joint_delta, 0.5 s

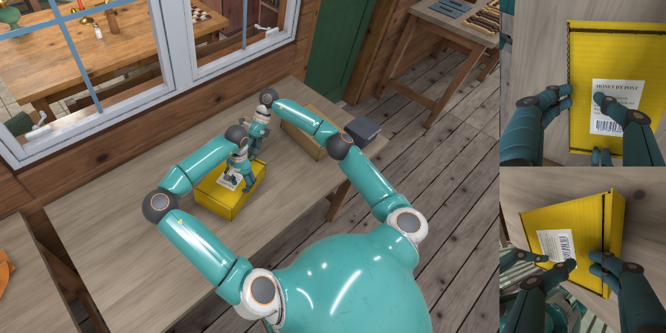R joints 124 30 -59 42 -67 99 -80, 603 39 105, -32 46 -83, 47 -68 -56, 18, tips 0 -18 146, 12 16 147, -12 17 147. L joints 133 63 -79 101 -69 93 103, 498 111 102, -7 -4 -100, 82 57 -8, 30, tips 0 24 146, 12 -23 147, -12 -23 147. Torso joints 273. Base. Camera -76 365 1006, 55 -28 -79, -40 -92 4

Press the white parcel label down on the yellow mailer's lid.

R495497499496499499497508t500500500i500511503m500505501 L505393494371484507478499t500500500i500500500m500500500
